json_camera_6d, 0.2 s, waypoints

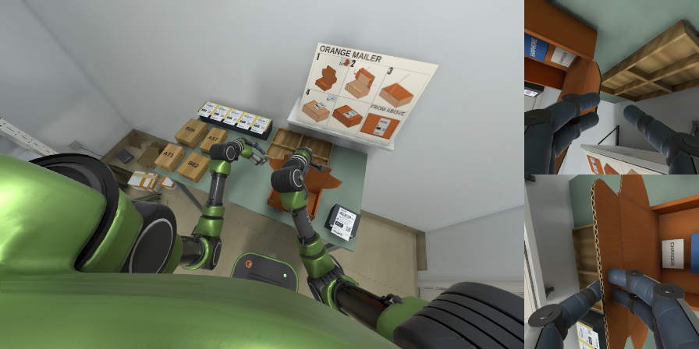R 180 -50 707, 38 1 93, -30 95 12, 0, tips 0 -10 145, 12 4 146, -12 6 145. L 6 -88 828, 73 23 64, -17 -85 50, 24, tips 0 21 145, 12 -20 146, -12 -20 146. Base. Camera 1680, 0 -51 -86
{"right": {"position": [0.180, -0.050, 0.707], "rotation": [0.874, 0.326, -0.360, -0.304, 0.945, 0.118], "gripper": 0.000, "thumb": [0.000, -0.010, 0.145], "index": [0.012, 0.004, 0.146], "middle": [-0.012, 0.006, 0.145]}, "left": {"position": [0.006, -0.088, 0.828], "rotation": [-0.658, 0.476, 0.584, -0.167, -0.848, 0.503], "gripper": 0.024, "thumb": [0.000, 0.021, 0.145], "index": [0.012, -0.020, 0.146], "middle": [-0.012, -0.020, 0.146]}, "base": [0.000, 0.000, 0.000]}

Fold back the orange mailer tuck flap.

{"right": {"position": [0.174, -0.025, 0.715], "rotation": [0.859, 0.382, -0.342, -0.218, 0.875, 0.433], "gripper": 0.000, "thumb": [0.000, 0.013, 0.132], "index": [0.012, -0.012, 0.137], "middle": [-0.012, -0.011, 0.137]}, "left": {"position": [0.007, -0.087, 0.829], "rotation": [-0.659, 0.475, 0.583, -0.167, -0.848, 0.503], "gripper": 0.024, "thumb": [0.000, 0.022, 0.146], "index": [0.012, -0.021, 0.147], "middle": [-0.012, -0.021, 0.147]}, "base": [0.000, 0.000, 0.000]}
